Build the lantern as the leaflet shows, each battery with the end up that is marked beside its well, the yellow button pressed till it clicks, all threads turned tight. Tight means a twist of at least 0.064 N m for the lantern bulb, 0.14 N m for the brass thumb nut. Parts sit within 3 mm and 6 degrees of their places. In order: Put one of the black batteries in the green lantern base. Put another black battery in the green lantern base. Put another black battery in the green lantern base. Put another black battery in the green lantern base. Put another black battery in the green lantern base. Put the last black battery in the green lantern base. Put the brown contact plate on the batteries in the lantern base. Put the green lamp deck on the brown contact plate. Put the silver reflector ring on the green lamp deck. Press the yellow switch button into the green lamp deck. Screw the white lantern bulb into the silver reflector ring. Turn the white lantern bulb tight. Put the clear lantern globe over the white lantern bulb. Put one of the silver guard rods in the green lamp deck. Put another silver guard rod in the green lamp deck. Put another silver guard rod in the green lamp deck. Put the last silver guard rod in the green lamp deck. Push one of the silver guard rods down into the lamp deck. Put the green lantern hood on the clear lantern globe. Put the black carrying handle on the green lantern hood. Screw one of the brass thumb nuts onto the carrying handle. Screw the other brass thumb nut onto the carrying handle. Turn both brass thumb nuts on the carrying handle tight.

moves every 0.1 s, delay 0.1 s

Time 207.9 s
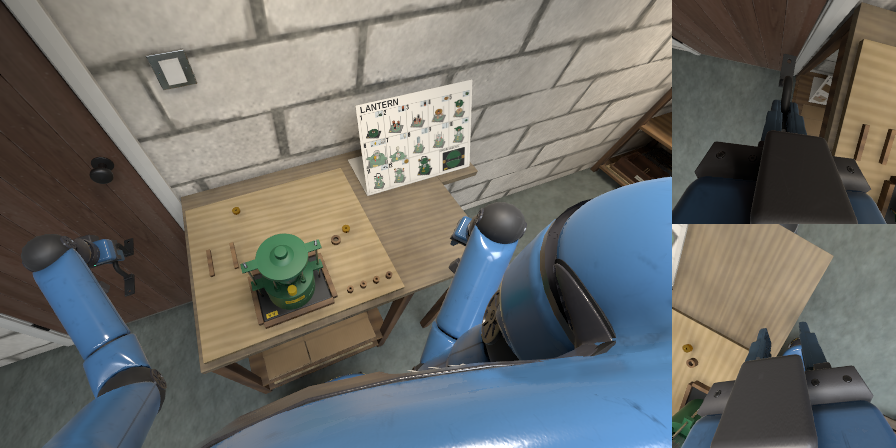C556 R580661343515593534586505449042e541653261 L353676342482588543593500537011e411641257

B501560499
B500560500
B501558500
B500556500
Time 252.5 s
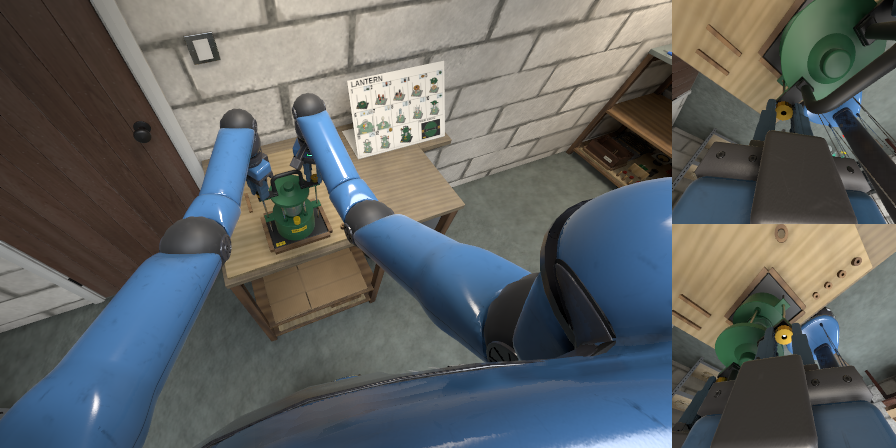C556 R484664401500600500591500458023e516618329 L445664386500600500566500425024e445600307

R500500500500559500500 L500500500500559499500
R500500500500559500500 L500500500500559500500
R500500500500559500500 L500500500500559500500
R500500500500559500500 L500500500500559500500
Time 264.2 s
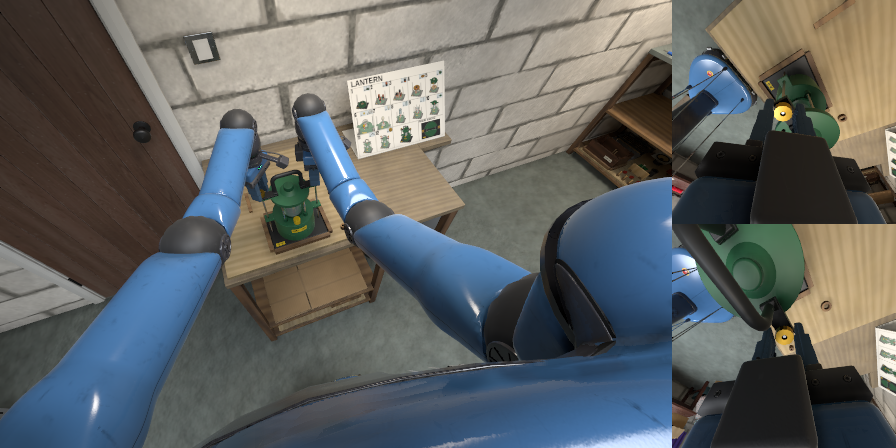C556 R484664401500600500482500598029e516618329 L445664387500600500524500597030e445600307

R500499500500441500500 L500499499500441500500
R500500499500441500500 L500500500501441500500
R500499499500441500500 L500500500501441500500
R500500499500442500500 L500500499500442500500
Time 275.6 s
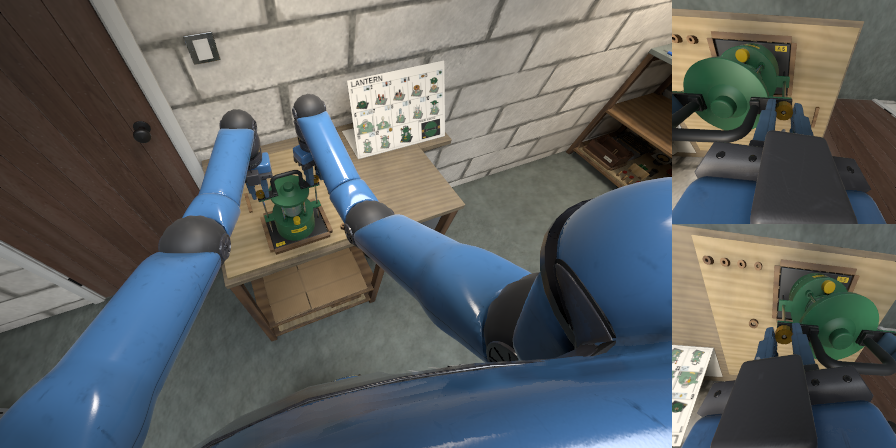C556 R484664401500600500420500440024e516618329 L445665386500600499403500478024e445600307

R501500500500501500504
hold
hold
R500500500500500499510 L500499500500501500510
R500500500500500499506 L500499500500501500506
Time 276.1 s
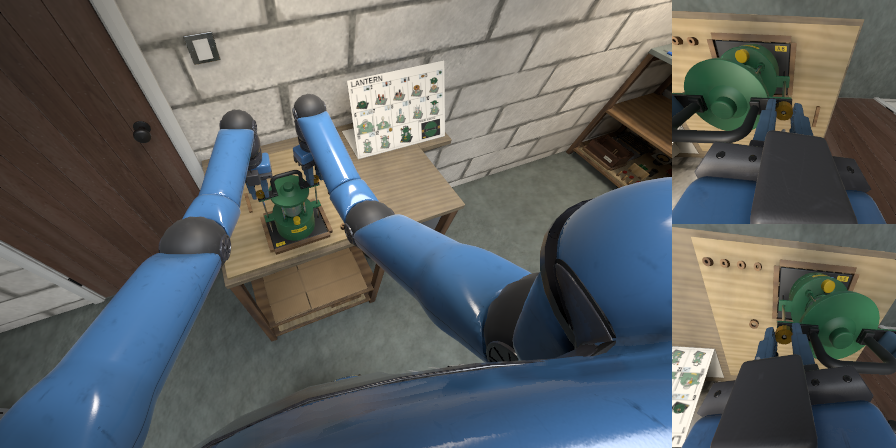C556 R484665401500600500420500440031e516618329 L445665386500600500402500478024e445600307

R500499499
hold
hold
hold
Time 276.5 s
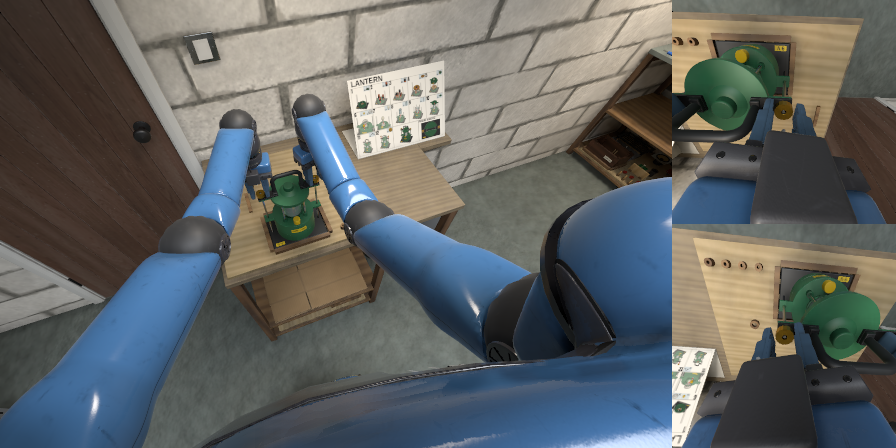C556 R484664401500600500420500440030e516618329 L445665387500600500402500479030e445600307

R500496500 L500496499
R500488500 L500489499
R504484499501501501500 L497486497501499501500
R512487499503503502500 L492487491503497501500
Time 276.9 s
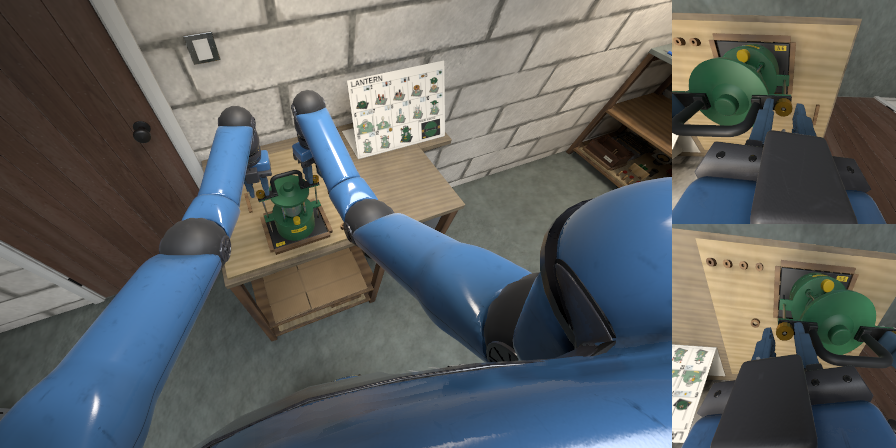C556 R484660401500600500419500441030e516618329 L445661386500600500402500479030e445602306

R522491498505504502500 L485490484506496502500
R529492498507505503500 L479492479508495503500
R534492498508506504500 L476493475509493503500
R536492498508507504500 L474492474509493502500
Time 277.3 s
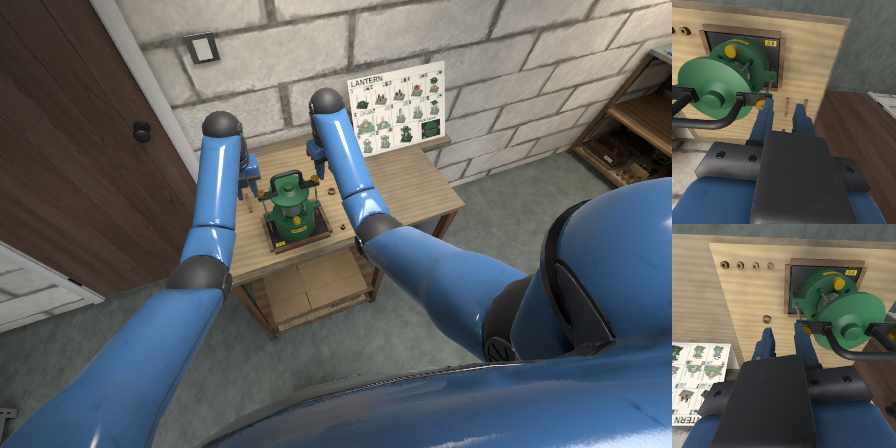C556 R496657400495599511415502447030e524627323 L436657378496599512404499471030e442620294

R538492499509507504500 L473492473508493502500
R532494499507506503500 L476495477507494502500
R523497499505504502500 L483498483505496502500
R512500500503502501500 L490500491
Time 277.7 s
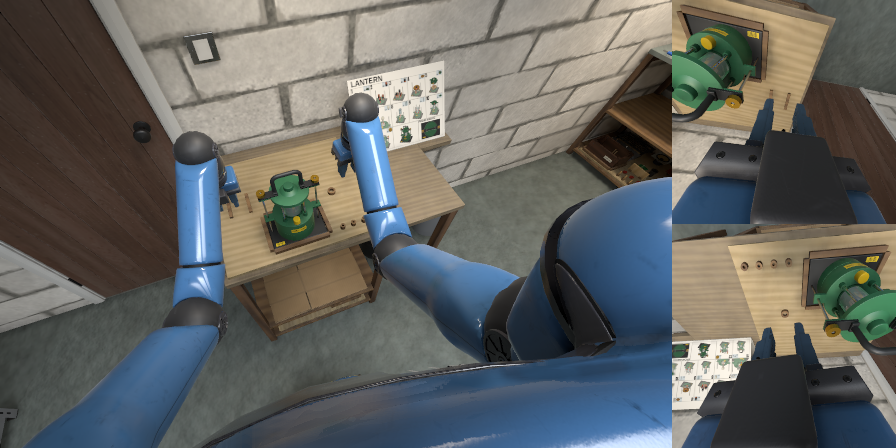C556 R510654400492597522411503455030e531633318 L427654368492597522407501463030e438631283

hold
R500500501
hold
hold
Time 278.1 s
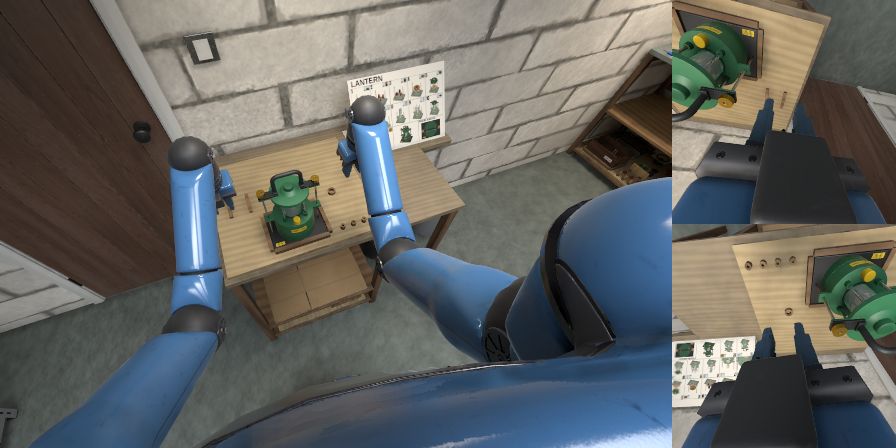C556 R511654400492597523410503456030e532634317 L426655367491597522407500463030e438632282

L500499499
hold
L500499499
L500499499
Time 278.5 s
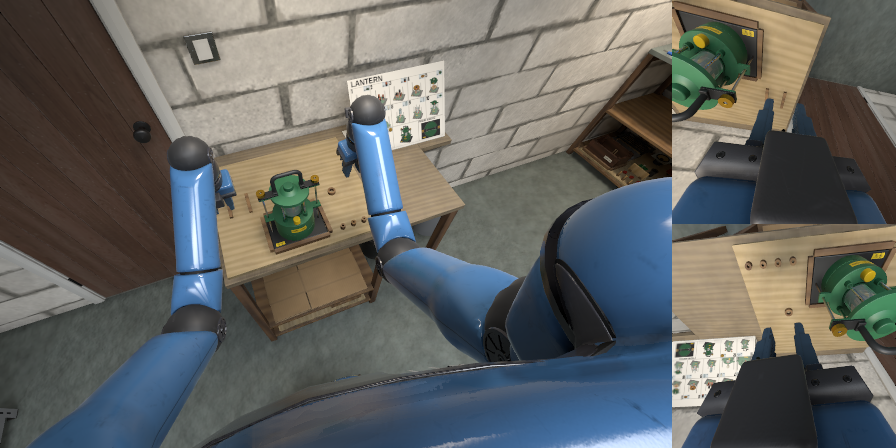C556 R511654400492597523410503456030e532634317 L426654367491597522407500463030e438631283

hold
hold
hold
hold
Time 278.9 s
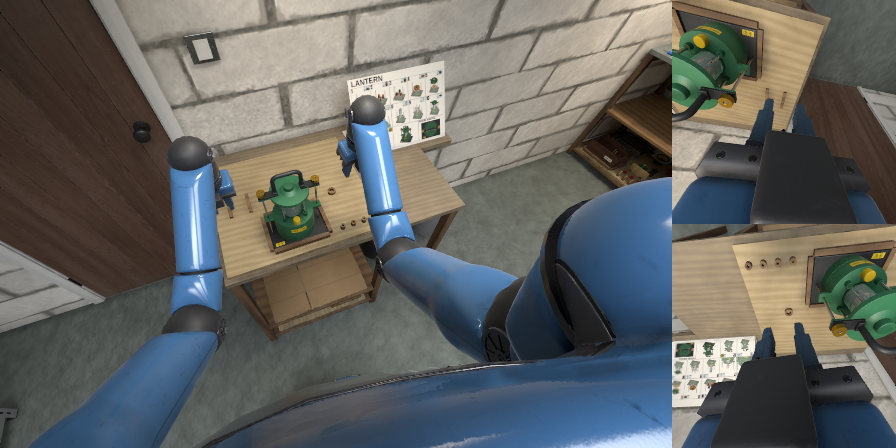C556 R511654400492597523410503456030e532634317 L426654367491597522407500463030e438632282

hold
hold
